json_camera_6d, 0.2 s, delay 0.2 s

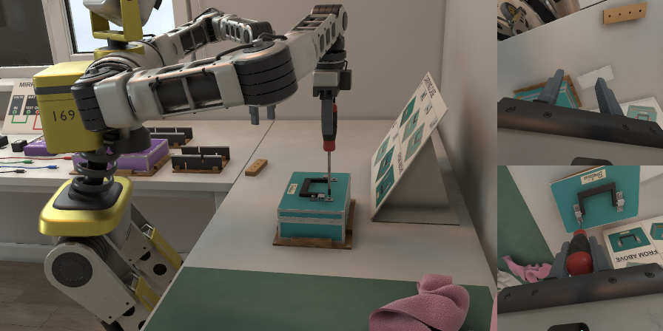R 164 -82 1075, 6 94 35, 26 -35 90, 29. L 38 -125 1356, 6 94 35, 68 -29 67, 52. Base. Camera 552, -6 -94 -34
{"right": {"position": [0.164, -0.082, 1.075], "rotation": [-0.963, -0.041, 0.266, 0.263, -0.348, 0.900], "gripper": 0.029}, "left": {"position": [0.038, -0.125, 1.356], "rotation": [-0.729, -0.194, 0.656, 0.682, -0.295, 0.670], "gripper": 0.052}, "base": [0.000, 0.000, 0.000]}

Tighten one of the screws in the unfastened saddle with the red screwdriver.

{"right": {"position": [0.165, -0.075, 1.078], "rotation": [-0.998, 0.059, -0.005, -0.024, -0.336, 0.941], "gripper": 0.000}, "left": {"position": [0.038, -0.125, 1.356], "rotation": [-0.729, -0.194, 0.657, 0.682, -0.295, 0.670], "gripper": 0.052}, "base": [0.000, 0.000, 0.000]}
